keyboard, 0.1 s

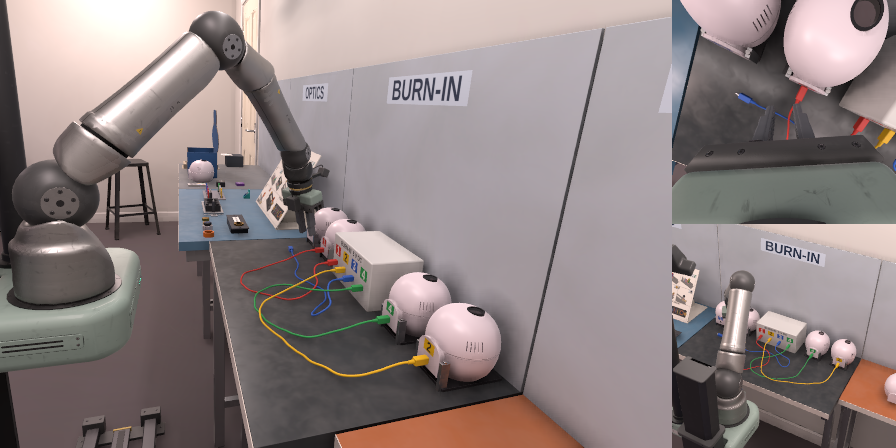R -57 333 1124, 17 97 19, 76 0 -65, 26. Base. Camera 425, 2 27 96, 100 -7 0

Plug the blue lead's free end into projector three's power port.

> a5 w7 q5
